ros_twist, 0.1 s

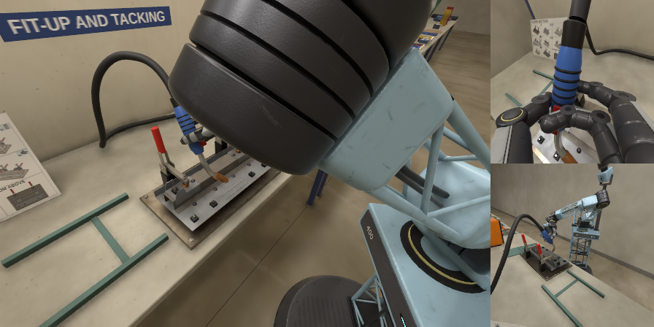R 663 -278 1058, 86 5 -51, -8 -97 -23, 0, tips 0 -44 178, 30 11 172, 0 -28 121, -30 5 169. Base. Camera 472 284 1433, 4 -77 -64, -99 -10 5

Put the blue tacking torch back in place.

twist: {linear: {x: -0.123, y: -0.215, z: 0.011}, angular: {x: 0.14, y: 0.35, z: 0.00}}
gripper: {position: 0.000}
thumb: {thumb_x: 0.000, thumb_y: 0.000, thumb_z: 0.000}
index: {index_x: 0.000, index_y: 0.000, index_z: 0.000}
middle: {middle_x: 0.000, middle_y: 0.000, middle_z: 0.000}
ring: {ring_x: 0.000, ring_y: 0.000, ring_z: 0.000}
cmd_vel: {linear: {x: 0.000, y: 0.000}, angular: {z: 0.00}}
